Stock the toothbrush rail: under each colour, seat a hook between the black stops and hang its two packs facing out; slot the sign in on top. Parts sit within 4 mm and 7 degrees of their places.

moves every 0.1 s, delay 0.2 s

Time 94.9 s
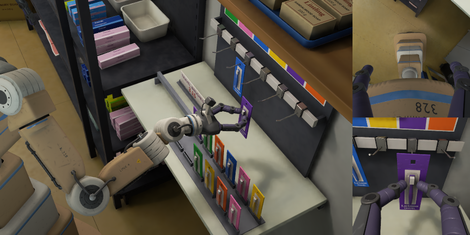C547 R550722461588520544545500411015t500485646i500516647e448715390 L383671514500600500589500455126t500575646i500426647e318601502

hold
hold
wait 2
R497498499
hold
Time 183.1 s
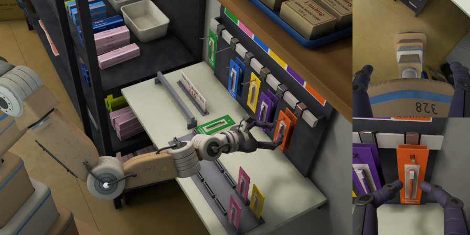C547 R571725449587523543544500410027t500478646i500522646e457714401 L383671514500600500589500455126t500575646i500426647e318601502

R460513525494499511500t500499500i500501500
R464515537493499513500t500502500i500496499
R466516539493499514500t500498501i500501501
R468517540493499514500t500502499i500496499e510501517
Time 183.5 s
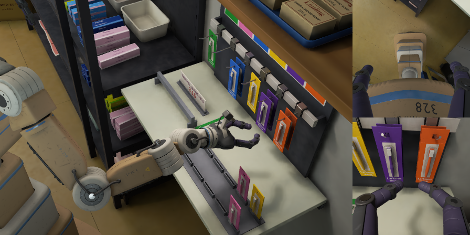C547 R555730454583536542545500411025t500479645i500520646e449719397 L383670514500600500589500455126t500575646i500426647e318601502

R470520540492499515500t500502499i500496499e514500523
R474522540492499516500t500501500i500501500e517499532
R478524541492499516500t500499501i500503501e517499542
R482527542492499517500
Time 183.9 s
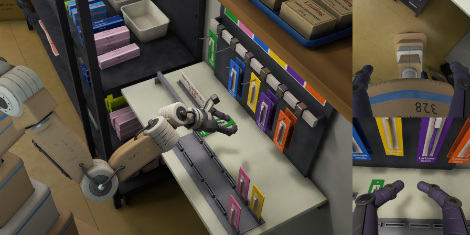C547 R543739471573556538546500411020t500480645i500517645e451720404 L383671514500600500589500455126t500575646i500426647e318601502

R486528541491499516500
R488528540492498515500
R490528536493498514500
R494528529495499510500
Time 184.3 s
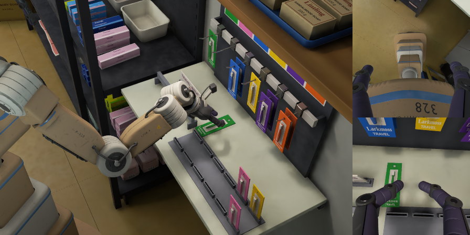C547 R536752489558576530547500412025t500479646i500520646e458720422 L383671514500600500589500455126t500575646i500426647e318601502

R497527522497500506500
R499520512
R500513506
R500506502
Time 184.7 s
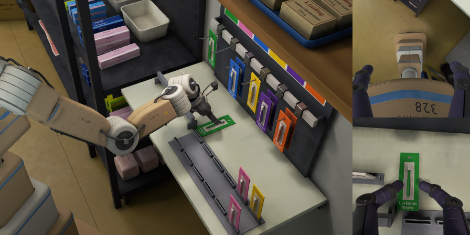C547 R534765500547585526548500412025t500479646i500520646e461715437 L383671514500600500589500455126t500575646i500426647e318601502

hold
hold
hold
R500503500500500500500
R501508501499500500500
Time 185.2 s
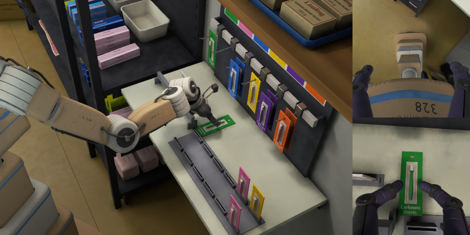C547 R535768501547584526548500412025t500479646i500520646e462715438 L383671514500600500589500455126t500575646i500426647e318601502

R502510502
R501510502
R501509500500500500500
R501506500
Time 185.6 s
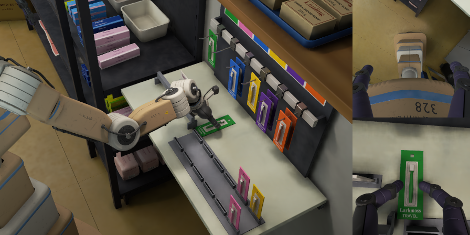C547 R536771502547585525548500412025t500479646i500520646e462714440 L383671514500600500589500455126t500575646i500426647e318601502

R500502499
hold
hold
R498499499t500505500i500495500
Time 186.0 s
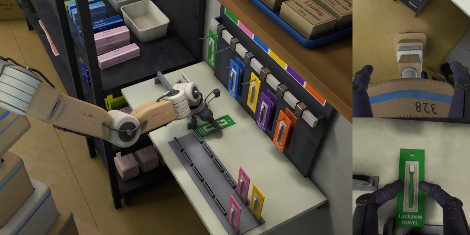C547 R537775502547585525548500412025t500479646i500520646e462713441 L383671514500600500589500455126t500575646i500426647e318601502

hold
hold
Rt500505500i500495500
Rt500505500i500501500
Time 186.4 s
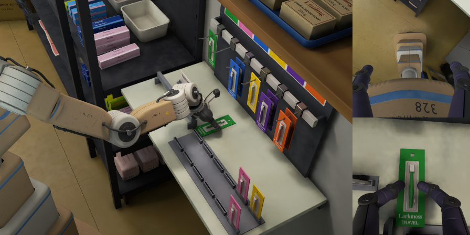C547 R537775502547585525548500412018t500482646i500517647e462713441 L383671514500600500589500455126t500575646i500426647e318601502

Rt500501499i500497499
Rt500502499i500494498
hold
Rt500503499i500493498
Rt500504499
hold
R498498499
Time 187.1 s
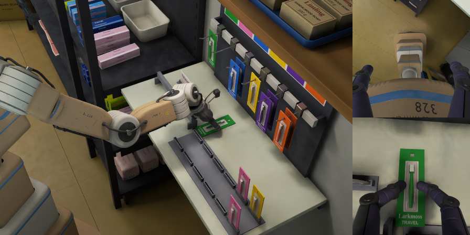C547 R537775502547585525548500412015t500484646i500516647e462713441 L383671514500600500589500455126t500575646i500426647e318601502

R499493498
R499487496
R500480493500500500500e505496494
R497477490
R487481486
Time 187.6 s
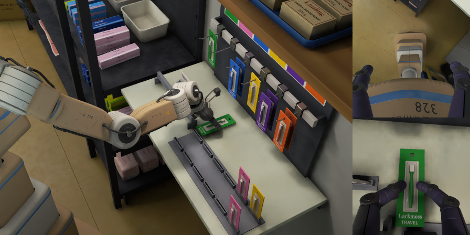C547 R537772501547585525548499412015t500484646i500516647e462713440 L383671514500600500589500455126t500575646i500426647e318601502

R476489482
R469495479501501499500
R465497478e472526480
R464498478500501499500e467526485
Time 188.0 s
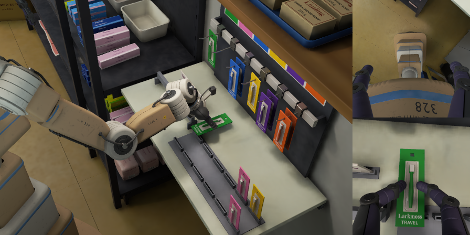C547 R531766495547585525548500412015t500484646i500516647e461717434 L383671514500600500589500455126t500575646i500426647e318601502

R464499478500501499500e464524488
R468500480500501499500e467519489
R471501482e472514488
R480504488500501500500e485507488
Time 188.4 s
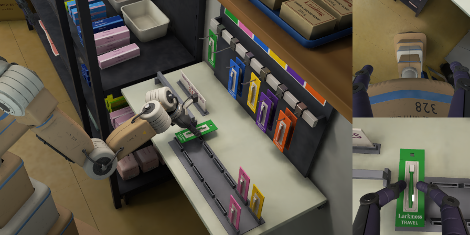C547 R517765486549583525547500412015t500484646i500516647e447728426 L383671514500600500589500455126t500575646i500426647e318601502

R488507494
R495508498
R498506499
R499503499
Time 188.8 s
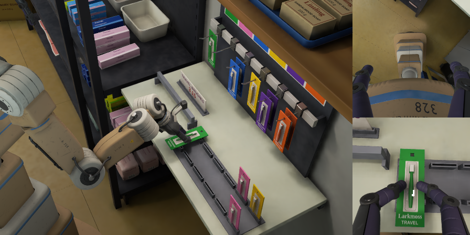C547 R510768482549583525546499411015t500484646i500516647e439731421 L383671514500600500589500455126t500575646i500426647e319601502

hold
R498500500
hold
hold
R498501499
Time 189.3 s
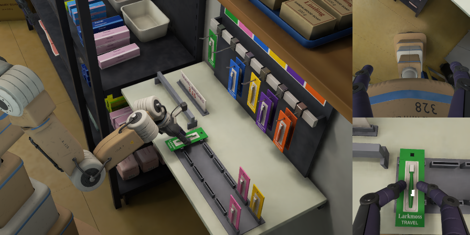C547 R510769482550583525545500411015t500484646i500516647e440731419 L383671514500600500589500455126t500575646i500426647e318601502

Rt500503499i500496499
Rt500501500i500499500
Rt500499500i500501500
Rt500496500i500503500
Rt500495500i500504500
hold
Ri500504501
Rt500496501i500504501
Ri500504501
Ri500504501
Rt500496501i500504501
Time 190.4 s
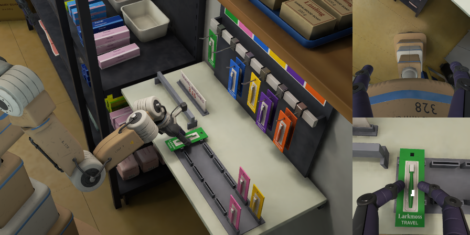C547 R510770482550583525545500411021t500481645i500519646e440731418 L383671514500600500589500455126t500575646i500426647e319601502

Ri500504501
Ri500504501
Ri500504501
Ri500504501
Rt500498502
Rt500500501i500499500
R499500500499500501500t500503499i500495498
R500498500498500503500t500503499i500493499
R502493500496500506500t500503499i500494499
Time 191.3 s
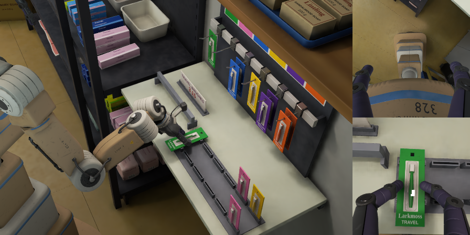C547 R510769482550583525546500411027t500479646i500522647e440731419 L383671514500600500589500455126t500575646i500426647e319601502

R503487501495500509500t500499501i500502501
R503487503493500513500t500498501
R504490504492500515500
R505492504491500516500t500499500
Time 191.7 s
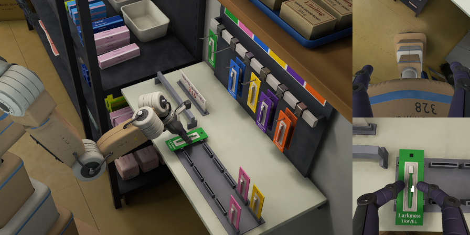C547 R511768482543588522546500411019t500481645i500517646e439732431 L383671514500600500589500455126t500575646i500426647e319601502

R505493504491500517500
R505494504492500516500
R506494504492500515500
R505493503492500515500
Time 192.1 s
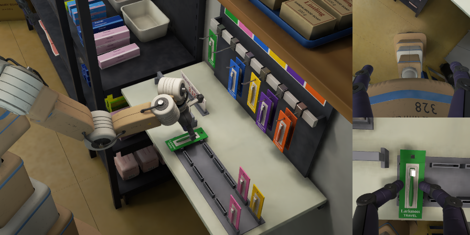C547 R513765484521597511546500411025t500479646i500520646e448723450 L383671514500600500589500455126t500575646i500426647e318601502

R505493503492501514500
R503495502494501511500
R501497500496500507500
R499497499
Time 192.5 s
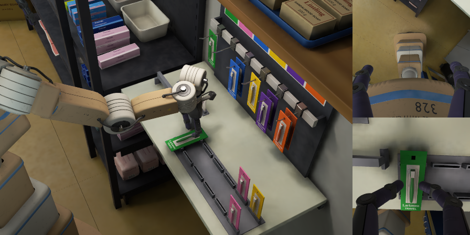C547 R516764485499600499546500411025t500479646i500520647e461709453 L383671514500600500589500455126t500575646i500426647e318601502

R498497499500500501500
R498498499
hold
hold
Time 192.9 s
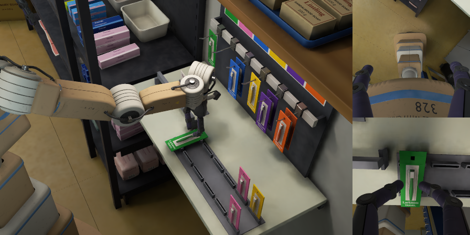C547 R516763485492600496546500411025t500479646i500520647e466703453 L383671514500600500589500455126t500575646i500426647e318601502

R497500499e503497498
R497504499501500499500e503497497
R498507498e502499497
R498509498
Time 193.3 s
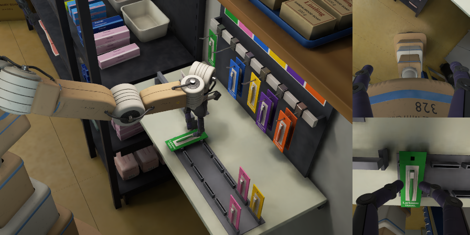C547 R516764485492600496546500411025t500479646i500520647e466703453 L383671514500600500589500455126t500575646i500426647e318601502

R498508498
R498506499
R498503499
hold
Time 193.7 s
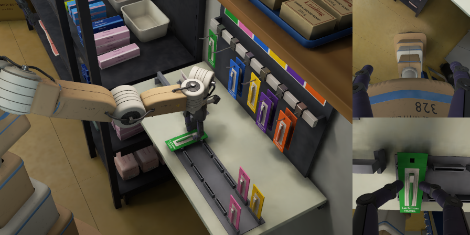C547 R517768485492600497545500411025t500479646i500520647e467703452 L383671514500600500589500455126t500575646i500426647e318601502

hold
Rt500505500i500495500
hold
Rt500505500
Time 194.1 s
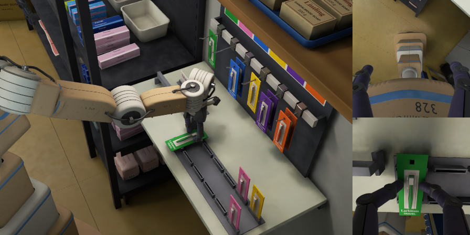C547 R517769485493600497545500411025t500479646i500520646e467703452 L383670514500600500589500455126t500575646i500426647e318601502

Rt500505500i500495500
Rt500502499i500498499
Rt500503498i500495498
hold
Rt500505499i500494498
hold
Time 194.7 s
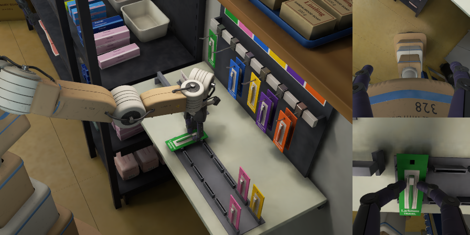C547 R517769485493600497545500411016t500484646i500516647e467703452 L383671514500600500589500455126t500575646i500426647e318601502

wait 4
R497498499
hold
R497498498
hold
R497498499
hold
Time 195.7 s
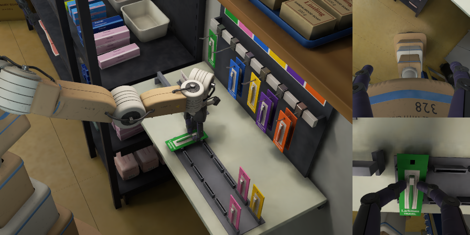C547 R517769485493600497545500411015t500485646i500516646e467703452 L383671514500600500589500455126t500575646i500426647e318601502

R497494500501499499500
R498488500501499498500
R498481500502500495500
R498477500504500493500
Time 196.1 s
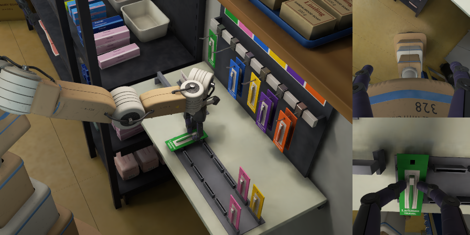C547 R516768485494600498546501411015t500485646i500516646e466704452 L383671514500600500589500455126t500575646i500426647e318601502

R498478500506500489500
R499482500507501487500
R499484500508501485500
R500484501508500484500
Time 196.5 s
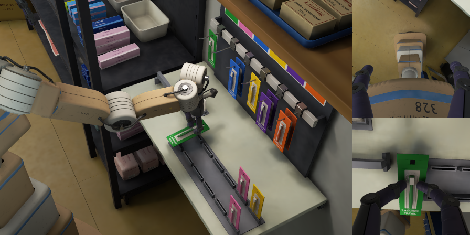C547 R517760485506600504546501411015t500485646i500516646e460710453 L383671514500600500589500455126t500575646i500426647e318601502

R500484501508500483500
R500484500508500483500
R500484500509500482500
R500485501509500483500
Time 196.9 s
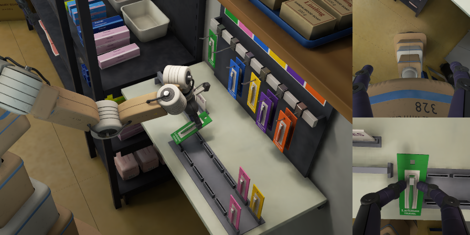C547 R518754486530594515545500411015t500485646i500516646e450719454 L383671514500600500589500455126t500575646i500426647e318601502

R500484502509501483500
R500483503509501483500
R500483505509500483500e506508437
R499482508509499483500e516497426
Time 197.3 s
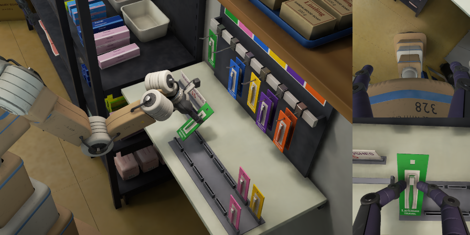C547 R520748487552581526545500410015t500485646i500516646e444727445 L383671514500600500589500455126t500575646i500426647e318601502

R497482509509499482500e527480423
R496483511510499482500e538462429
R496485511510499483500e542452451
R496485510509499484500e541451477
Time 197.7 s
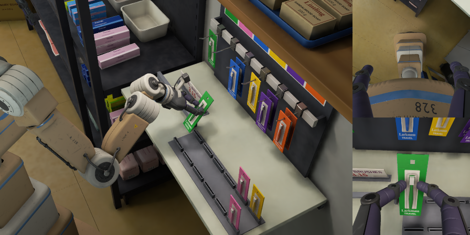C547 R520741491570563535545499411015t500485646i500516646e449725417 L383671514500600500589500455126t500575646i500426647e318601502

R497486507509500484500
R499485505509501483500
R499484510509501482500
R496484522508501483500e489524535
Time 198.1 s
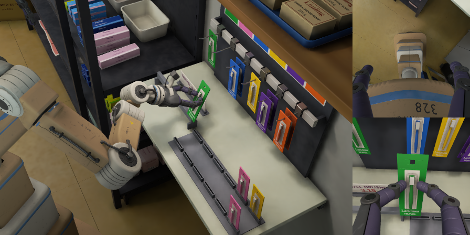C547 R519735496581541542546501411015t500485646i500516646e465708405 L383671514500600500589500455126t500575646i500426647e318601502

R492485534508501485500e484529544
R489488543506501489500e482526549
R488491548504501493500e481520552
R487492549503500495500
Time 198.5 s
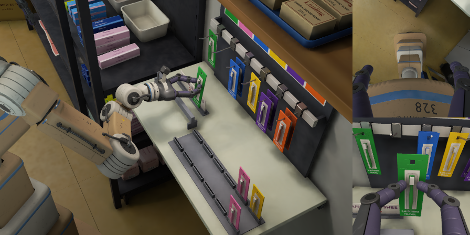C547 R518729507588517545546500411015t500485646i500516646e463714418 L383671514500600500589500455126t500575646i500426647e318601502

R487493548502500496500
R488494545502500496500
R490494538502500497500
R492496526501499498500
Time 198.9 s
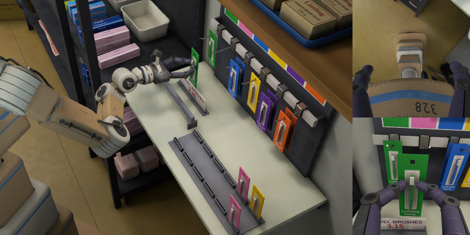C547 R513726527589509545545500411015t500485646i500516646e455721440 L383671514500600500589500455126t500575646i500426647e318601502

R494497515501499499500
hold
hold
hold
